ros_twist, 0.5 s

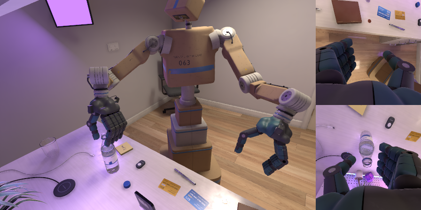R 544 -510 203, 24 -6 -97, 45 89 5, 70, tips 0 -54 181, 43 42 184, 14 42 184, -14 42 184, -43 42 184. L 687 101 115, 15 -53 -84, -66 -68 32, 92, tips 0 61 181, 43 -57 184, 14 -57 184, -14 -57 184, -43 -57 184. Camera 1176 -299 639, -90 5 -44, 9 99 -8

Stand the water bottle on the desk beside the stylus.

right_twist: {linear: {x: 0.001, y: 0.000, z: -0.003}, angular: {x: 0.00, y: 0.00, z: 0.00}}
right_gripper: {position: 0.049}
right_thumb: {thumb_x: 0.000, thumb_y: 0.014, thumb_z: -0.001}
right_index: {index_x: 0.000, index_y: -0.004, index_z: 0.000}
right_middle: {middle_x: 0.000, middle_y: -0.004, middle_z: 0.000}
right_ring: {ring_x: 0.000, ring_y: -0.004, ring_z: 0.000}
right_little: {little_x: 0.000, little_y: -0.004, little_z: 0.000}
left_twist: {linear: {x: 0.014, y: -0.144, z: -0.002}, angular: {x: -0.44, y: -0.45, z: -0.32}}
left_gripper: {position: 0.093}
left_thumb: {thumb_x: 0.000, thumb_y: 0.002, thumb_z: -0.002}
left_index: {index_x: 0.000, index_y: -0.002, index_z: 0.000}
left_middle: {middle_x: 0.000, middle_y: -0.002, middle_z: 0.000}
left_ring: {ring_x: 0.000, ring_y: -0.002, ring_z: 0.000}
left_little: {little_x: 0.000, little_y: -0.002, little_z: 0.000}
